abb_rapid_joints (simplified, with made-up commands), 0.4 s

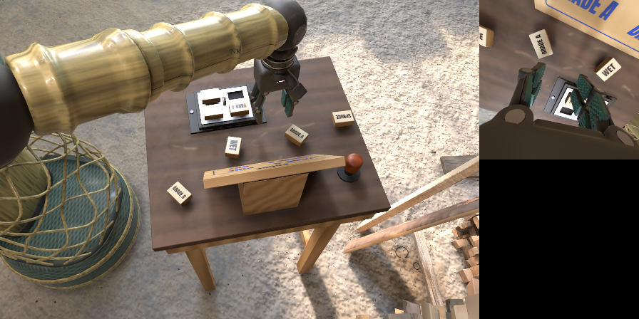R joints 114 9 56 81 -60 -68 -57, 816 94 84, 0 -1 -100, -90 -43 1, 58. Torso joints 599. Base. Camera 842 -423 753, -10 48 -87, 98 18 -1
MoveAbsJ [113.6,8.7,56.1,80.5,-59.7,-67.6,-56.9], v10, fine, tool0;
g_MoveTo 58.1;
Set_torso [598.7];
Set_base [0.0,0.0,0.0];

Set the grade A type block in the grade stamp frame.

MoveAbsJ [108.7,8.9,59.6,72.1,-62.9,-71.9,-92.3], v150, fine, tool0;
Set_base [0.1,0.0,0.0];
